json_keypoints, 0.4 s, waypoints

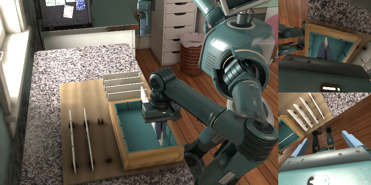R 399 -121 278, 0 0 -100, 0 -100 0, 110. L 302 365 101, 0 0 -100, 95 33 0, 3. Base. Camera 286 1167 773, 9 -84 -54, -99 -11 0
{"right": {"points": [399.0, -120.8, 398.2, 399.0, -55.6, 278.3, 398.7, -185.6, 278.2]}, "left": {"points": [302.0, 365.3, 220.8, 313.3, 368.5, 100.8, 291.1, 360.9, 100.8]}, "base": [0.0, 0.0, 0.000]}

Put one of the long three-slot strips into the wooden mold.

{"left": {"points": [302.8, 366.1, 216.8, 311.5, 369.9, 96.7, 292.5, 363.5, 96.8]}, "base": [-0.3, -0.2, 0.000]}
